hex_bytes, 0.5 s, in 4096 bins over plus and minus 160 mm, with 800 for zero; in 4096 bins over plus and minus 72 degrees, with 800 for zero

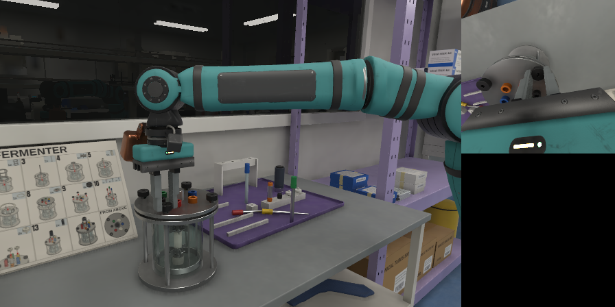R -128 219 604, 1 100 -4, -79 -1 -61, 23. Base. Camera 1212, 0 19 98, 100 -2 0

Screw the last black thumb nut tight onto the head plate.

800800800807801E66FFF800800800
